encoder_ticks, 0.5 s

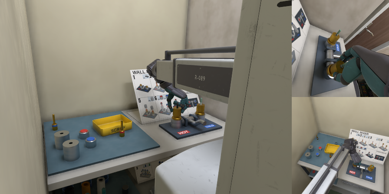R joints 6 85 156 -34 -99 111, 640 -168 101, 0 0 -100, -47 -88 -1, 33, tips 16 22 122, 24 69 123, 6 70 123, -8 31 76, -17 31 67. Torso joints 699. Base. Camera -147 353 433, 88 -39 -28, -40 -92 2
2114,3013,156,1661,923,3314,33,16,22,122,24,69,123,6,70,123,-8,31,76,-17,31,67,699,0,0,2048

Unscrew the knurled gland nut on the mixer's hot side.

2152,3002,46,1707,1358,2693,18,16,38,118,23,60,121,6,60,120,-8,29,69,-16,31,60,699,0,0,2048
